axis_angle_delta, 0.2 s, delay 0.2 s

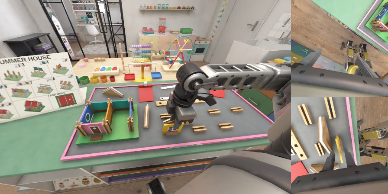R 272 -241 94, 0 0 -100, -95 32 0, 30. L 242 323 318, 0 0 -100, 0 -100 0, 110. Base. Head -25 42. Camera 116 -35 438, 67 -32 -67, -42 -91 0

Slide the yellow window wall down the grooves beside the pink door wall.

right position: 0.1 0.1 -4.1; rotation: -0.07 -0.43 -0.90 0.1
left position: 0.0 0.0 0.0
base: 0.0 0.0 0.0
